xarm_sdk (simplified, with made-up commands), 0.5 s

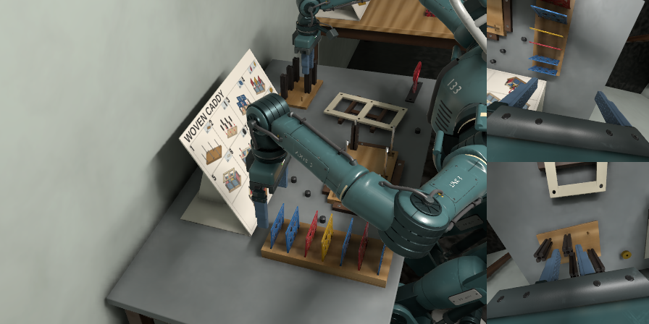R 550 -315 102, 0 0 -100, 6 100 0, 30. L 417 399 215, 0 0 -100, 0 100 0, 110. Base. Camera 141 1118 954, 32 -70 -63, -93 -36 -8
right.set_servo_cartesian([549.8, -314.7, 102.0, -179.8, 0.1, 176.5])
right.set_gripper_position(229)
left.set_servo_cartesian([417.5, 398.6, 214.9, -180.0, 0.0, 180.0])
left.set_gripper_position(850)
base.move(0.0, 0.0, 0.0)

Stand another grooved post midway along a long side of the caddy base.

right.set_servo_cartesian([549.8, -315.1, 75.3, -179.9, 0.1, 176.4])
left.set_servo_cartesian([417.5, 398.4, 215.0, -180.0, 0.0, 180.0])
base.move(0.0, -0.1, 0.0)
